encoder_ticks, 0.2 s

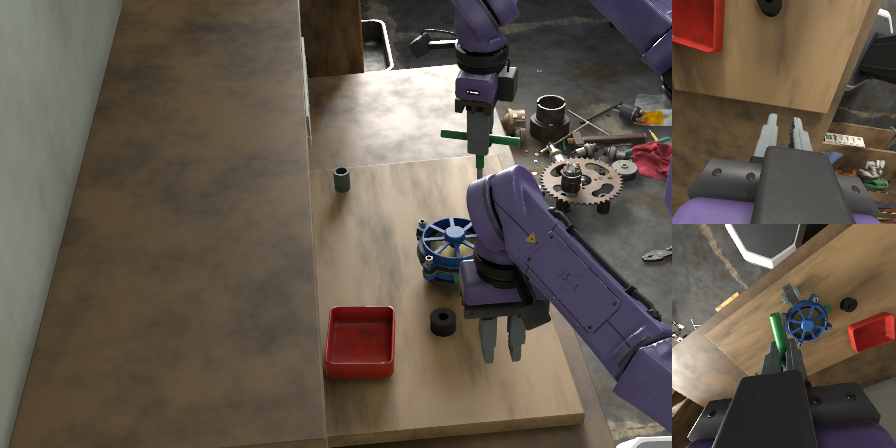R joints 131 39 79 107 -16 -118 -55, 411 -112 215, 0 0 -100, 32 95 0, 11. L joints 112 59 87 120 -31 -121 16, 416 201 131, 0 0 -100, -100 -6 0, 21. Torso joints 606. Base. Camera 538 1027 982, 6 -78 -62, -100 -1 -7
3534,2494,2947,3271,1862,709,1422,11,3319,2715,3037,3408,1694,671,2235,21,606,0,0,2048

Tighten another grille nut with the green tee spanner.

3537,2492,2951,3265,1873,700,1408,0,3319,2715,3037,3409,1693,671,2235,21,607,0,0,2048
